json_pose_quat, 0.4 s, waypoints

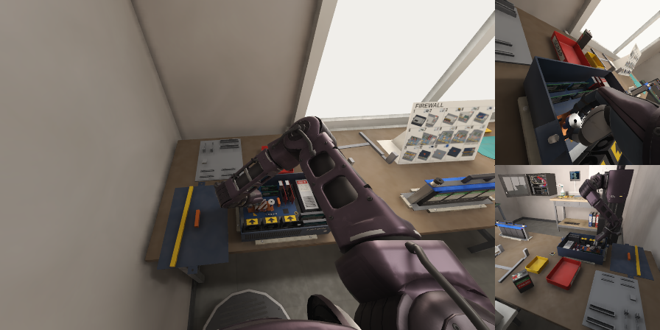R 454 -99 60, 0 0 -100, 46 -89 0, 18, tips 11 24 104, 20 54 105, 5 54 105, -8 34 48, -18 34 44. Base. Head -12 48. Camera 129 -18 659, 65 -14 -74, -21 -98 0
{"arm": {"position": [0.454, -0.099, 0.060], "rotation": [0.001, -0.972, -0.235, 0.001], "gripper": 0.018, "thumb": [0.011, 0.024, 0.104], "index": [0.020, 0.054, 0.105], "middle": [0.005, 0.054, 0.105], "ring": [-0.008, 0.034, 0.048], "little": [-0.018, 0.034, 0.044]}, "base": [0.000, 0.000, 0.000], "head": [-0.211, 0.837]}

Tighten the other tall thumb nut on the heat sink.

{"arm": {"position": [0.456, -0.100, 0.061], "rotation": [0.000, -0.968, -0.253, 0.001], "gripper": 0.017, "thumb": [0.011, 0.023, 0.104], "index": [0.020, 0.055, 0.105], "ring": [-0.008, 0.034, 0.049], "little": [-0.018, 0.034, 0.043]}}
